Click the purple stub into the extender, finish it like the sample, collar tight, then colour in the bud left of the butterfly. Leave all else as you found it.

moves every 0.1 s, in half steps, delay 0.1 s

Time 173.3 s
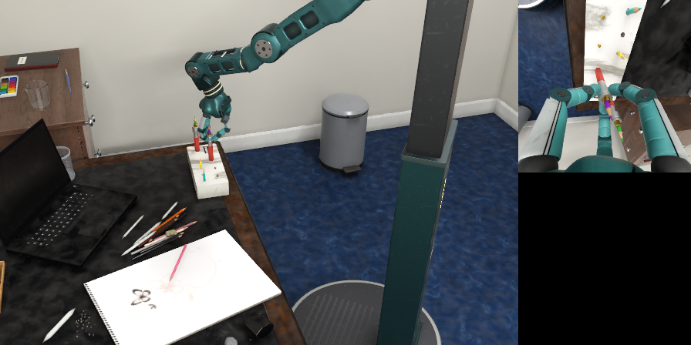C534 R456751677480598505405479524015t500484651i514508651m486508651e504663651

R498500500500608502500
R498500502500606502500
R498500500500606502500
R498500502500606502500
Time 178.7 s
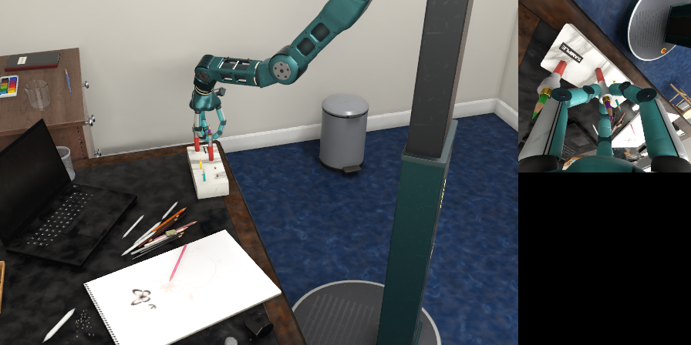C534 R456751678509598482544479413016t500484651i514508651m485508651e516676645

hold
hold
R502500498500520500500
R502500500500544500500
R502500500498566500500
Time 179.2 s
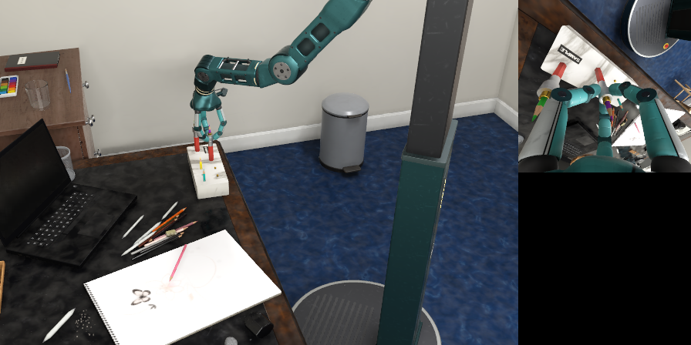C534 R456751678507598481534480408016t500484651i514508651m485508651e516676645

R502500498498582500500
R502500498500594498500t500515492i481489489m520488488
R502500498500602498500t500517490i479488486m522487485
R502500498500606500500t500520489i476486484m525485483
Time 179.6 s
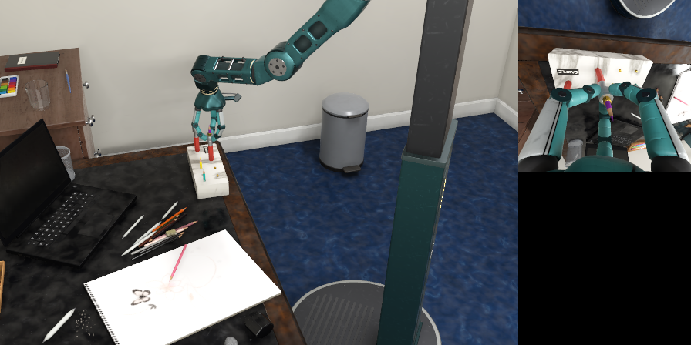C534 R456751678494598480473479406016t500484651i514508651m486508651e513673645

R500500498500606500500i475485483m526485482
R500500498498606500500t500520489
R500498498498606500500
R500498498498606500500
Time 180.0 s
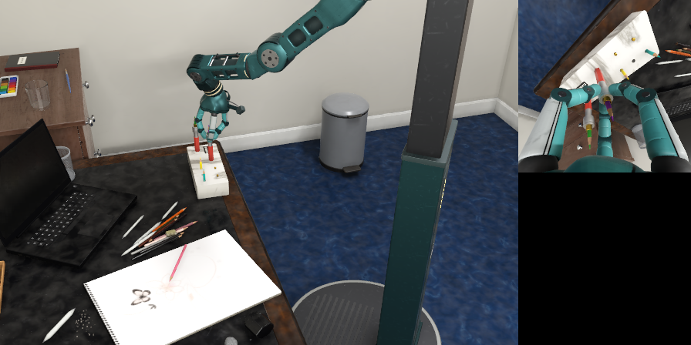C534 R456751677481598490414479454015t500485651i514508651m486508651e508668648

R498498498500606500500
R498498500500606500500
R498498500498606500500
R500500500498606500500
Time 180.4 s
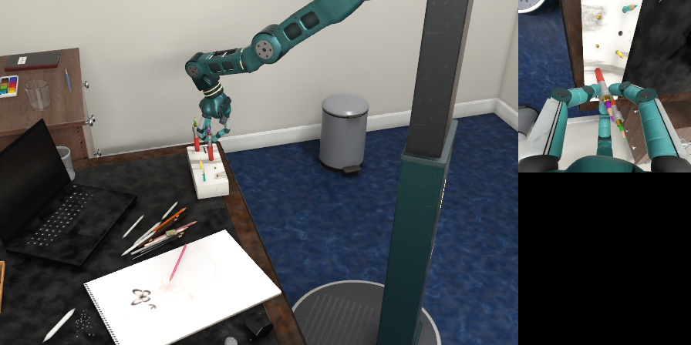C534 R456751677480598507407479530015t500485651i514508651m486508651e505663651

R498500500500606500500
R498500500500606500500
R498500500500606502500
R498500502500606502500
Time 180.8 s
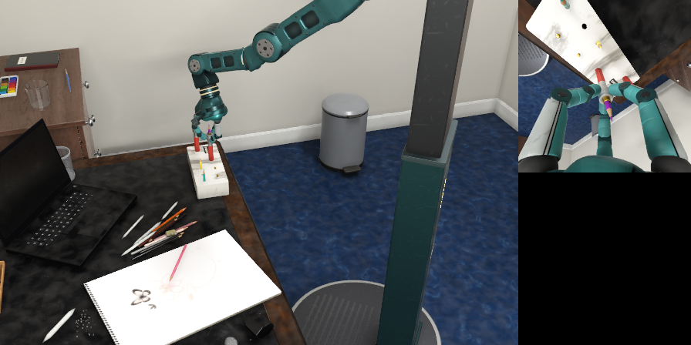C534 R456751677491598519457479588015t500485651i514508651m486508651e506663653

R500500502500606500500
R500500502500606500500
R500500502500606500500
R500500502502606500500
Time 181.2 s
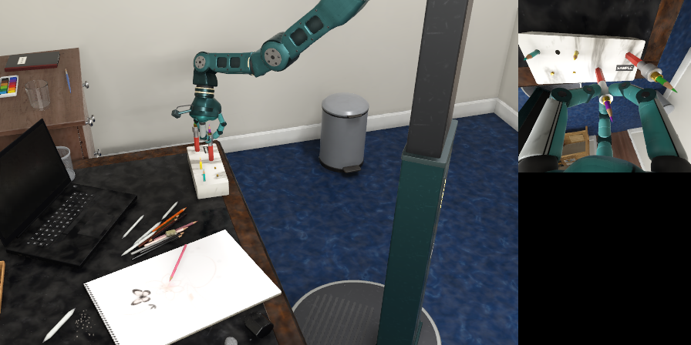C534 R456751677507598519533479592015t500485651i514508651m486508651e511669652

R500500502502606500500
R502500502502606500500
R502500502502604500500
R502500502502598500500
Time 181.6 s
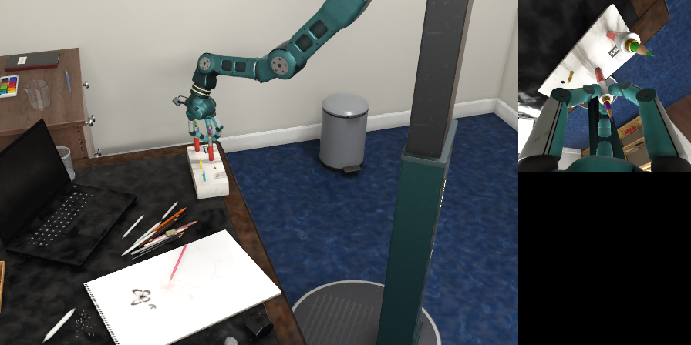C534 R456751678519598508589479541015t500485651i514508651m486508651e516674649

R502500502502590500500t500515492i481489488m520488487
R502500500502574500500t500505498i493496497m507496497
R502500500500554500500t500499500i501500500m499500500
R502500500500526498500t500499500
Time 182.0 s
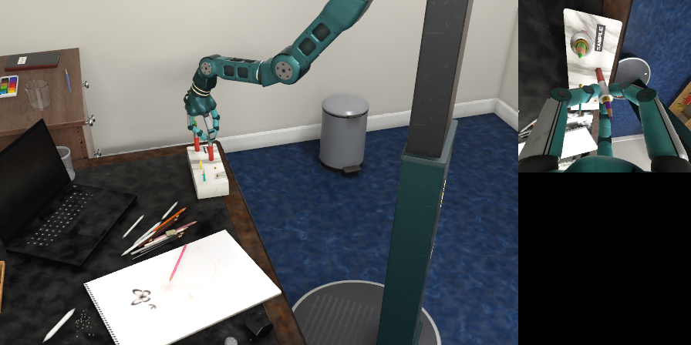C534 R456751678520598497597480487016t500484651i514508651m486508651e518677646

R502502500500500498500t500499500i501501500m499501500
R500502498502474500500t500498499i502501499m499501499
R500500498502452500500t500494500i505503500m495503500
R502500498500430498500t500492500i506504500m494504500
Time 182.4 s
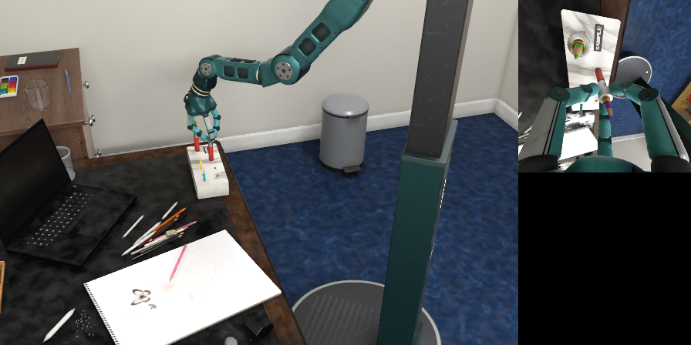C534 R456751678520598496596480483021t500482652i516509651m483510652e518677646

R502498500500414500500t500494501i505503501m495503501
R500500498500398500500
R500500498500390500500
R500500498498386500500
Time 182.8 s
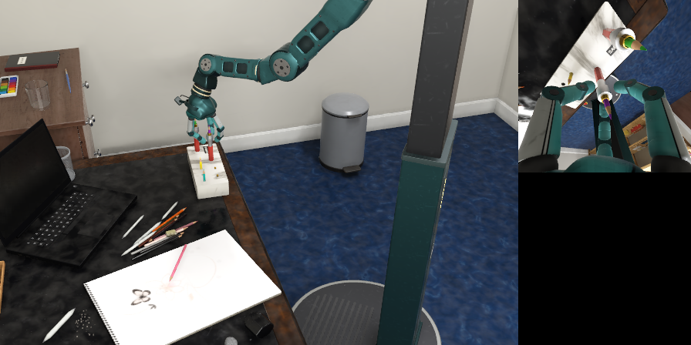C534 R456751677519598510588479543034t500474652i522513652m478513652e517675648

R500500500498386500500
R500498500500386500500
R502498500500386500500
R502500500500386500500
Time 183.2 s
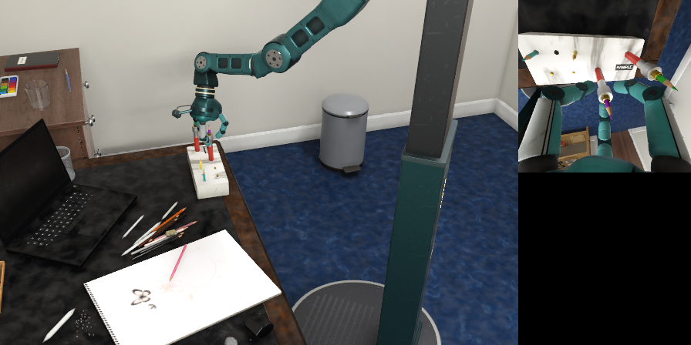C534 R456751678503598521515479597034t500474652i522513652m478513652e512670651

R502500500500386500500
R502498500500386498500
R500498500500386498500
R500498500498386500500
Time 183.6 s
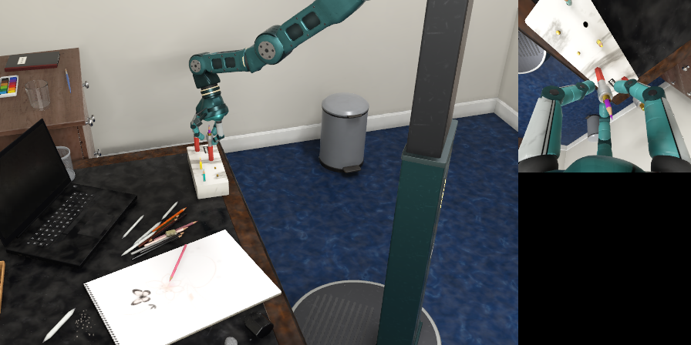C534 R456751678486598516436478574034t500474652i522513652m478513652e507665653

R502500500500386500500
R502500502500386500500
R500500500500386498500
R498498502502388500500
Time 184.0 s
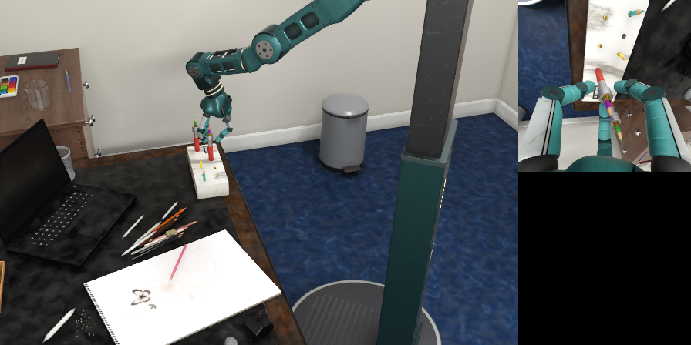C534 R456751678479598502403479510034t500474652i522513652m478513652e505664651

R500500500502388500500
R500502500502386500500
R498500500500386500500
R498500500500386500500
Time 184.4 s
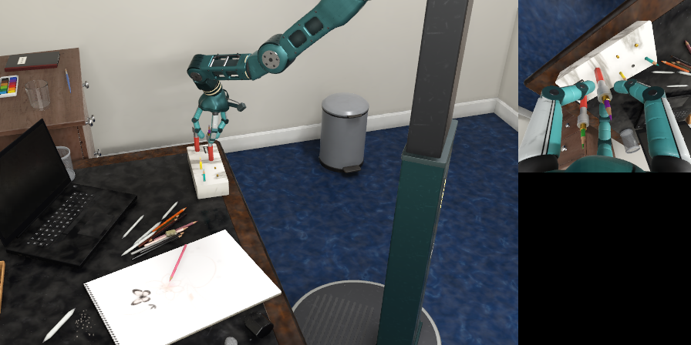C534 R456751678486598484436479426034t500474652i522513652m478513652e509669648

R498500500502388500500
R498502500502394500500
R498500500500404500500t500502500i499499500m502499500
R500500502500422502500t500508500i494496500m507496500
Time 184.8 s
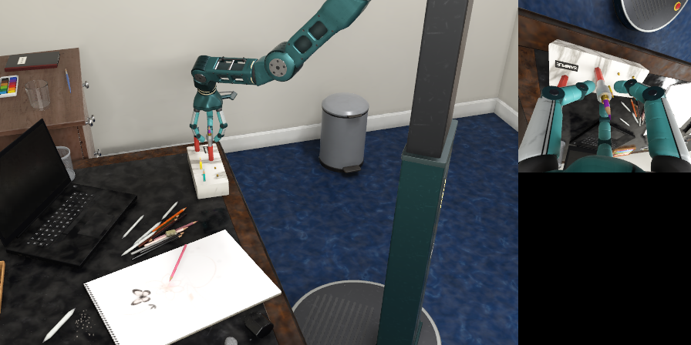C534 R456751677503598479510479403034t500474652i522513652m478513652e513674645

R500500502502442502500t500507500i495497500m505497500
R502500500502468500500t500506498i492496497m508495497
Rt500501500i499500500m501499500
Rt500504501i497498501m503498501
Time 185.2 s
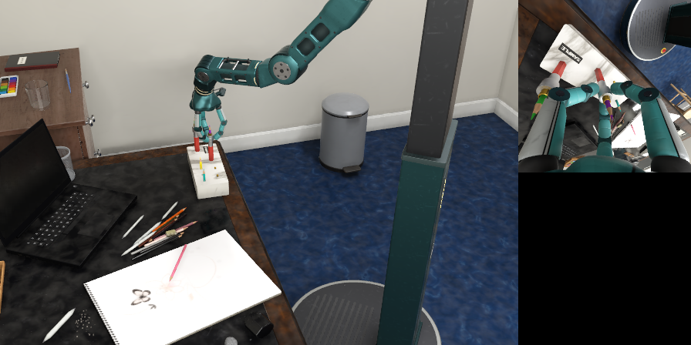C534 R456751678509598482543480412021t500481652i517510652m483510652e516676645

Rt500504499i495497499m505497498
R500500500498504500500t500513493i483490490m517490489
R500502500498522500500t500521487i474485481m527485480
R500500500500544500500t500522486i473484479m527484479
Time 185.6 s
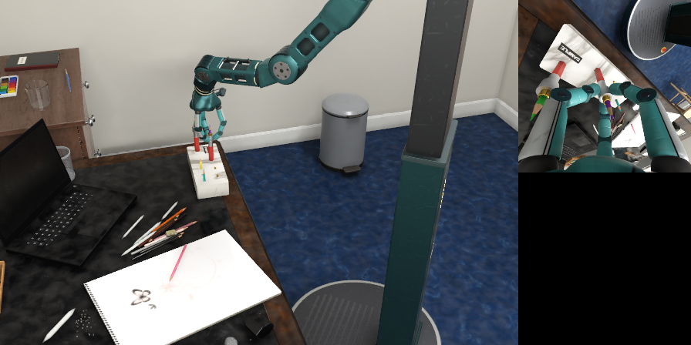C534 R456751678509598481541479411016t500484651i514508651m486508651e516676645

R500500498500562500500t500521487i474485480m527485480
R502500498500574500500t500520488i474485481
R502498498500578500500
R502498498500578500500
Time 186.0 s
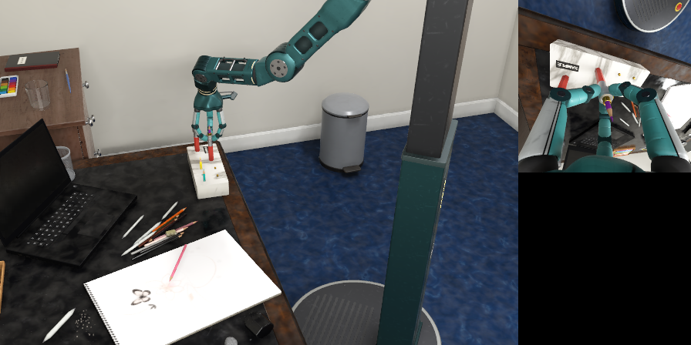C534 R456751678498598479495479402015t500485650i514508651m486508651e514674645

R502500498498578500500
R502500498498578500500
R500498498500578498500
R500498498500578498500
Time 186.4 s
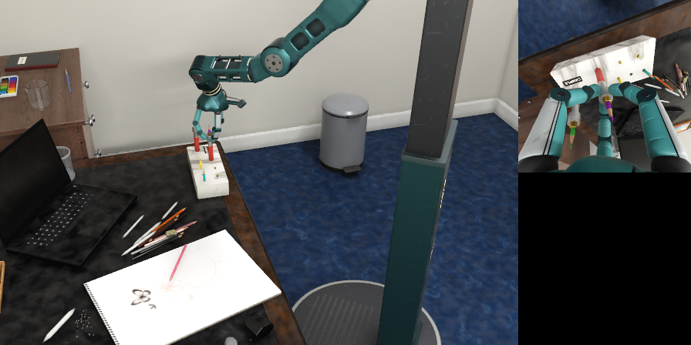C534 R456751678487598483442479422015t500485650i514508651m486508651e511671646

R500500498498578500500
R500500498498578500500
R500500498500580500500
R500498498500580500500
